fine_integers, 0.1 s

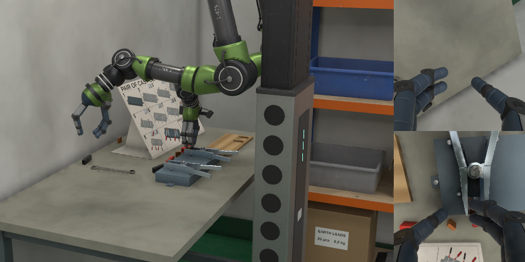R 275 -165 872, 0 3 -100, -5 100 3, 29, tips 0 -25 146, 12 21 145, -12 21 145. L 409 296 1021, 26 6 -97, 60 78 20, 34, tips 0 26 146, 12 -25 147, -12 -25 147. Base. Camera -620 1828 1549, 39 -88 -28, -92 -40 0
27541,-16474,87216,-769,31402,495,2871,0,-2461,14557,1151,2135,14476,-1151,2104,14480,40890,29593,102133,9626,27461,2042,3404,0,2622,14581,1151,-2489,14704,-1151,-2495,14651,0,0,0

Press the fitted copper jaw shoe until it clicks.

27387,-16700,85840,-717,31448,187,3714,0,-2573,14488,1152,2860,14917,-1151,3028,14922,40993,29535,102141,9636,27482,2042,3415,0,2649,14570,1152,-2459,14698,-1151,-2556,14689,9,2,0
